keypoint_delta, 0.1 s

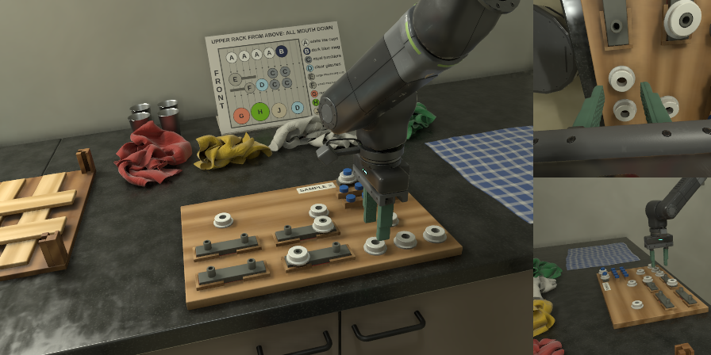R 153 444 627, -1 100 0, -20 0 98, 44. Base. Camera 1375, -4 48 88, 100 8 0

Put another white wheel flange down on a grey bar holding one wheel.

R544501510501500499501500499 B500500500
